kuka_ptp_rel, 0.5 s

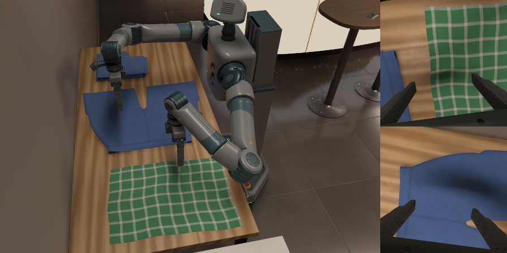R joints 97 -1 -74 77 -87 107 -101, 592 109 975, 0 0 -100, 0 -100 0, 128. L joints 48 78 -22 133 102 -115 53, 378 435 919, 0 0 -100, 0 100 0, 128. Torso joints 563. Base. Camera 529 1398 1972, -15 -71 -68, -98 20 0

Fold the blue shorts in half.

R: PTP_REL {A1 1.52, A2 1.78, A3 -3.16, A4 0.67, A5 1.95, A6 -2.46, A7 3.07}
R: GRIP(121.0)
L: PTP_REL {A1 4.49, A2 -2.34, A3 -4.54, A4 -1.18, A5 -0.76, A6 -0.83, A7 -2.97}
L: GRIP(121.0)
